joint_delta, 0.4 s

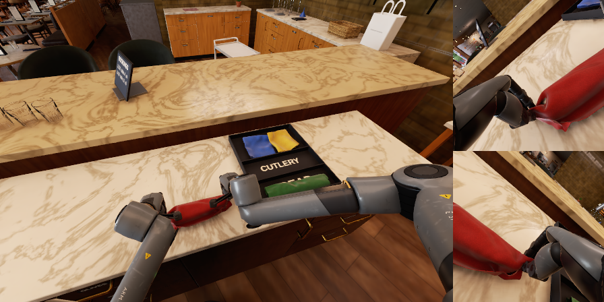R joints 66 41 -99 112 20 -58 91, 486 41 44, 0 0 -100, 93 38 0, 0, tips 15 35 123, 24 48 124, 6 47 124, -13 48 121. L joints -29 12 -20 132 -20 -73 38, 388 258 45, 0 1 -100, -93 -38 0, 0, tips 16 -34 124, 24 -52 125, 6 -50 126, -13 -47 121. Torso joints 811. Base. Head 6 46. Camera 131 8 648, 69 7 -72, 10 -100 0

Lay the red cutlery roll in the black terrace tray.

R512504510507520495491500t505527489i499484492m500492496r499501500 L519507503510511473498499t505468486i498519492m500511494r500499500
